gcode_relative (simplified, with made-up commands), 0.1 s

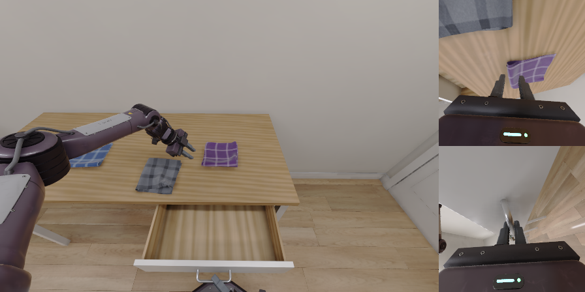R 210 15 719, 68 71 -18, -25 0 -97, 10. L 649 129 917, 12 -52 -84, 95 -19 26, 29. Base. Head 0 45. Camera 137 1 1482, 70 0 -71, 0 -100 0

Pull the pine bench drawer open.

T1 G91 G1 X-2.0 Y0.0 Z0.0 A0.0 B0.0 C0.0 S0.5
